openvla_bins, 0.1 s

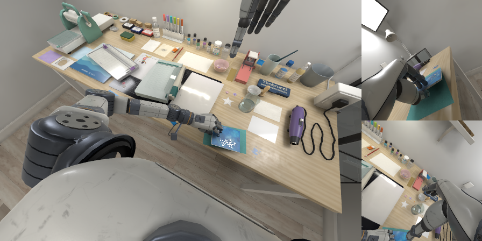R 147 -200 294, 0 46 89, 48 -78 40, 96, tips 15 -12 123, 21 106 124, 4 106 125, -13 107 122, -28 104 102. L 162 62 557, 62 50 60, -74 14 66, 9, tips 15 -31 126, 21 -55 126, 4 -56 125, -12 -52 122, -27 -52 109. Camera 1318, 0 -46 -89

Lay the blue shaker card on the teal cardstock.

128 128 128 128 128 128 255 128 128 128 128 128 128 128 128 128 128 128 128 128 128 128 126 128 129 131 116 135 63 128 136 127 128 118 128 128 119 128 128 113 129 128 115 128
